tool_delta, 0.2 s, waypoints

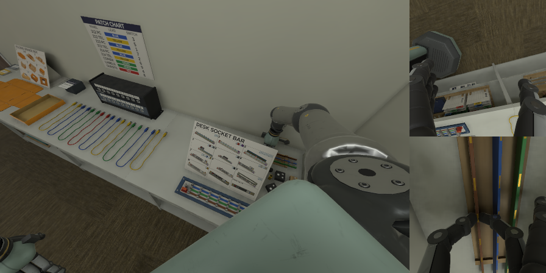R 386 818 579, -2 100 -4, -38 -4 -93, 0, tips 0 -9 144, 23 90 139, 0 8 146, -23 90 139. L -504 629 31, 1 100 0, -71 1 70, 126, tips 0 76 145, 23 -74 147, 0 -74 147, -23 -74 147. Base. Head -30 50. Camera 840, 0 77 64, 100 0 0

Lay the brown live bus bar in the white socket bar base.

R500501493t500514493i500497502m500478489r500496503 L500500500500500500500i500500500m500500500r500500500 B500500500
